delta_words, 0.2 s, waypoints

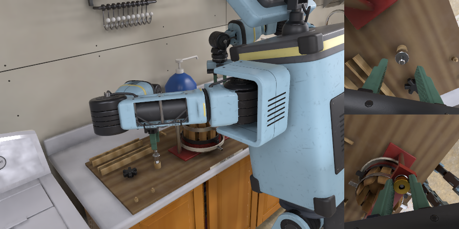R 182 429 1192, 1 100 0, 99 -1 -12, 26. L -108 552 953, 0 100 1, -12 1 -99, 48. Base. Camera 679, -3 42 91, 100 8 0

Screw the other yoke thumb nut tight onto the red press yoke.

R left 2 up 1 near 1 cw 28 close 3 L down 1 B500500500
